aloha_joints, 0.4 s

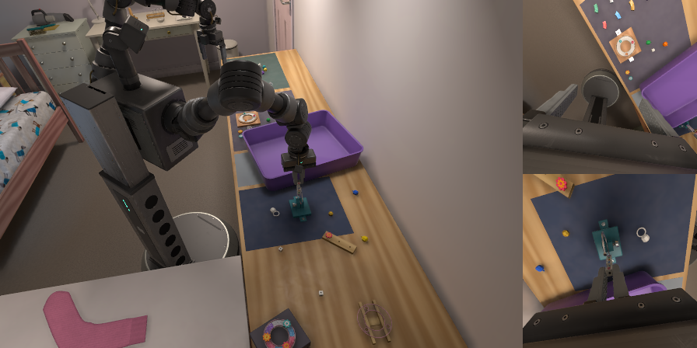R joints 17 133 -55 127 -41 16 62, 198 -606 133, 0 0 -100, -70 71 0, 11. L joints 156 -9 -135 89 -26 65 -159, 457 -16 368, 0 0 -100, 0 -100 0, 110. Torso joints 634. Base. Camera -482 -1016 926, 55 47 -69, 59 -81 -8
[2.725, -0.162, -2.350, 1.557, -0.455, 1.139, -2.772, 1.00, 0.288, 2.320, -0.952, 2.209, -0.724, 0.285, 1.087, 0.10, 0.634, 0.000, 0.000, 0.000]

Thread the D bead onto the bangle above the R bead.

[2.726, -0.160, -2.349, 1.559, -0.455, 1.139, -2.772, 1.00, 0.284, 2.285, -0.969, 2.210, -0.718, 0.242, 1.088, 0.24, 0.634, 0.000, 0.000, 0.000]
